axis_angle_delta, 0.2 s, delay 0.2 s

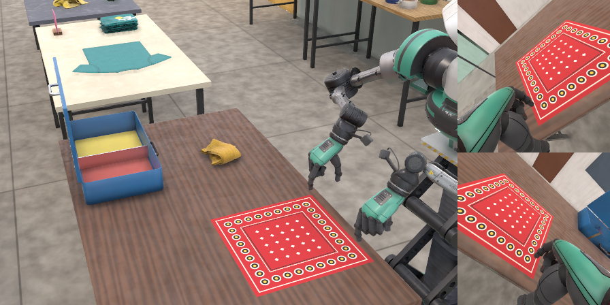R 427 -134 71, -8 -1 -100, 100 -3 -8, 53, tips 15 0 124, 15 92 126, 6 44 75, -10 40 67, -22 39 60. L 439 129 73, -9 -1 -100, -100 2 9, 49, tips 15 -3 125, 15 -89 126, 6 -44 74, -10 -40 65, -21 -39 59. Base. Camera 1204 1016 960, -33 -80 -50, -92 39 -2

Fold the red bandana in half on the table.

right position: -0.1 -0.3 -4.0; rotation: -0.31 0.95 0.01 0.4; gripper: 5.3; thumb: 0.0 0.0 0.0; index: 0.0 0.0 0.0; middle: 0.0 0.0 0.0; ring: 0.0 0.0 0.0; little: 0.1 -0.1 0.0
left position: 0.0 -0.4 -4.1; rotation: -0.11 -0.38 -0.92 0.3; gripper: 5.3; thumb: 0.0 0.3 -0.1; index: 0.0 -0.4 -0.1; middle: 0.0 0.0 0.0; ring: 0.0 0.0 0.0; little: 0.0 0.0 0.0
base: 0.0 0.0 0.0
